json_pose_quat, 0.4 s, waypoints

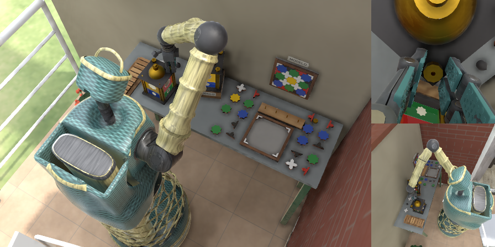R 554 46 182, 0 0 -100, 89 46 0, 28. Base. Camera -401 -694 1678, 40 29 -87, 49 -87 -6
{"arm": {"position": [0.554, 0.046, 0.182], "rotation": [0.002, -0.521, -0.854, -0.001], "gripper": 0.028}, "base": [0.000, 0.000, 0.000]}

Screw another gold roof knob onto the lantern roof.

{"arm": {"position": [0.554, 0.045, 0.194], "rotation": [0.001, -0.521, -0.853, 0.000]}}
